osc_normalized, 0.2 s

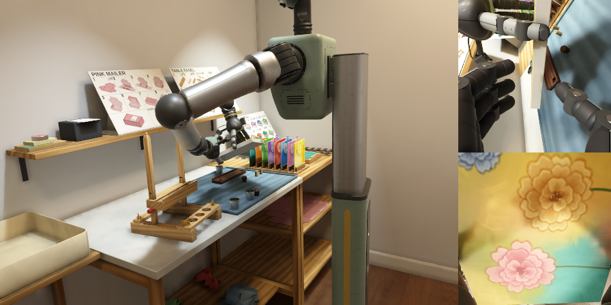R 387 -180 214, -39 22 -89, 4 -97 -25, 126, tips 0 -89 136, 23 89 137, 0 88 137, -23 88 137. L 433 -47 234, 9 -95 -29, -40 23 -89, 44, tips 0 32 145, 23 -30 147, 0 -30 146, -23 -30 147. Base. Camera -269 1330 560, 42 -88 -21, -91 -42 -6

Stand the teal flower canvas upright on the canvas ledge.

[0.003, 0.023, 0.017, 0.034, 0.003, 0.067, -0.99, 0.000, 0.000, 0.000, 0.000, 0.000, 0.000, 0.000, 0.000, 0.000, 0.000, 0.000, 0.000, 0.009, -0.066, -0.015, -0.009, 0.003, 0.004, 0.30, 0.000, 0.000, 0.000, 0.000, 0.000, 0.000, 0.000, 0.000, 0.000, 0.000, 0.000, 0.000, 0.000, 0.000, 0.000]
